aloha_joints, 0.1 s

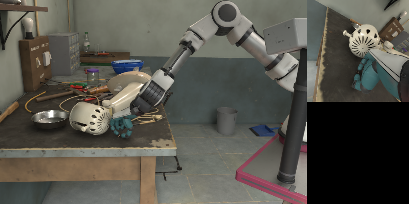R joints -20 47 32 101 79 -41 -66, 818 323 0, 8 2 -100, 99 14 9, 6, tips 18 32 107, 18 62 108, 7 44 74, -10 40 66. Camera 87 989 457, 62 -73 -30, -76 -65 3
[-0.345, 0.824, 0.567, 1.765, 1.378, -0.715, -1.146, 0.07, 0.018, 0.032, 0.107, 0.018, 0.062, 0.108, 0.007, 0.044, 0.074, -0.010, 0.040, 0.066]

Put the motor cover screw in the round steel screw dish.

[-0.372, 0.842, 0.560, 1.720, 1.472, -0.790, -1.142, 0.10, 0.018, 0.032, 0.107, 0.017, 0.068, 0.109, 0.007, 0.044, 0.074, -0.010, 0.040, 0.066]
